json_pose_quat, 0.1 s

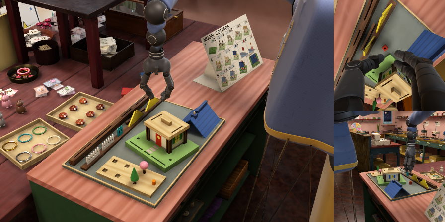R 631 -111 152, -1 0 -100, -94 -33 1, 24, tips 0 -24 176, 15 23 178, -15 23 178. Camera 95 1303 1107, 27 -78 -57, -94 -33 0
{"arm": {"position": [0.631, -0.111, 0.152], "rotation": [0.001, 0.815, -0.579, -0.005], "gripper": 0.024, "thumb": [0.000, -0.024, 0.176], "index": [0.015, 0.023, 0.178], "middle": [-0.015, 0.023, 0.178]}}

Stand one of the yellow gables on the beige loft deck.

{"arm": {"position": [0.656, -0.151, 0.141], "rotation": [0.001, 0.737, -0.676, -0.001], "gripper": 0.025}}
